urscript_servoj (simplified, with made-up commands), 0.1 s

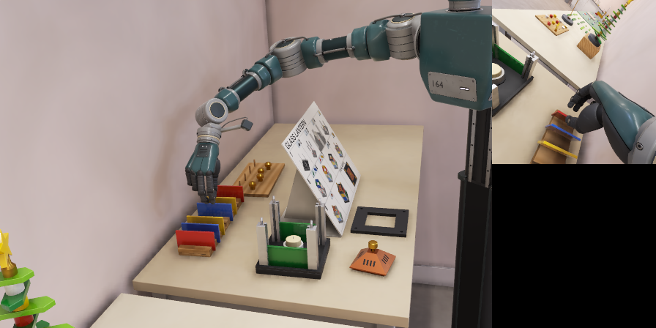R joints 74 59 -92 73 114 -41 -46, 617 -305 154, 3 2 -100, 72 70 4, 15, tips 15 32 125, 23 61 125, 6 61 125, -10 40 66, -21 39 59. Torso joints 814. Base. Camera 1127 817 714, -45 -82 -36, -85 51 -9
servoj([1.2979, 1.0367, -1.6026, 1.2828, 1.9944, -0.7169, -0.7947])
rq_move(216)
set_thumb([0.015, 0.032, 0.125])
set_index([0.023, 0.061, 0.125])
set_middle([0.006, 0.061, 0.125])
set_ring([-0.010, 0.040, 0.066])
set_little([-0.021, 0.039, 0.059])
set_torso([0.814])
set_base([0.000, 0.000, 0.0000])

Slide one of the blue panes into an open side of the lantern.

servoj([1.2338, 0.9769, -1.5491, 1.0983, 2.0712, -0.7776, -0.9583])
set_index([0.024, 0.062, 0.126])
set_middle([0.007, 0.061, 0.126])
set_little([-0.021, 0.039, 0.060])
set_base([0.000, 0.000, 0.0001])
